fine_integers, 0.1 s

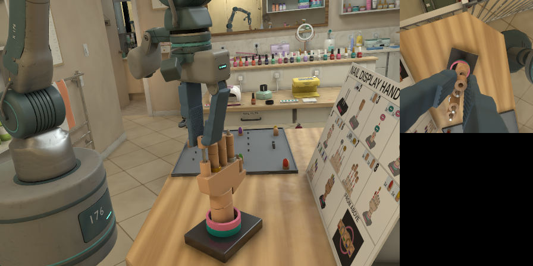R 528 -159 1101, -2 1 -100, -90 44 2, 17. Camera 688 -659 1291, -29 90 -33, 96 27 -10
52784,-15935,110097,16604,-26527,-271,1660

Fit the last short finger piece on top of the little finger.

52782,-15823,109524,16605,-26525,-238,0
